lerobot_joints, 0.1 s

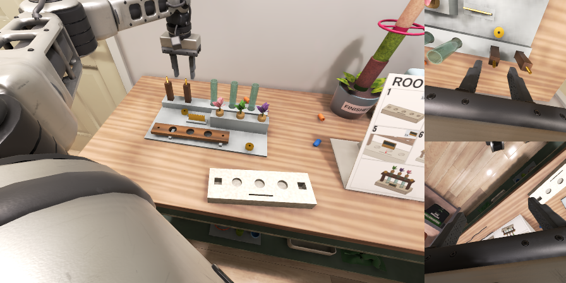R joints 118 51 -84 127 -59 101 -101, 296 -170 321, 0 0 -100, 0 100 0, 110. L joints 90 61 -92 60 -89 88 -155, 497 505 149, 0 0 -100, -46 89 0, 46. Torso joints 414. Base. Head 40 49. Camera 100 50 484, 50 42 -75, 64 -77 0
{"right_j1.pos": 118.3, "right_j2.pos": 51.4, "right_j3.pos": -84.3, "right_j4.pos": 126.5, "right_j5.pos": -58.7, "right_j6.pos": 101.0, "right_j7.pos": -100.9, "right_grip.pos": 100, "left_j1.pos": 90.1, "left_j2.pos": 61.5, "left_j3.pos": -92.4, "left_j4.pos": 59.5, "left_j5.pos": -89.0, "left_j6.pos": 88.0, "left_j7.pos": -154.8, "left_grip.pos": 42, "t1.pos": 413.7, "forward.pos": 0.0, "left.pos": 0.0, "turn_left.pos": 0.0, "pan.pos": 39.9, "tilt.pos": 49.0}

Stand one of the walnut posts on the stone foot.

{"right_j1.pos": 118.3, "right_j2.pos": 51.4, "right_j3.pos": -84.3, "right_j4.pos": 126.5, "right_j5.pos": -58.7, "right_j6.pos": 101.0, "right_j7.pos": -100.9, "right_grip.pos": 100, "left_j1.pos": 89.6, "left_j2.pos": 61.5, "left_j3.pos": -92.4, "left_j4.pos": 59.5, "left_j5.pos": -89.0, "left_j6.pos": 87.5, "left_j7.pos": -154.8, "left_grip.pos": 42, "t1.pos": 413.6, "forward.pos": 0.0, "left.pos": 0.0, "turn_left.pos": 0.0, "pan.pos": 39.9, "tilt.pos": 49.0}
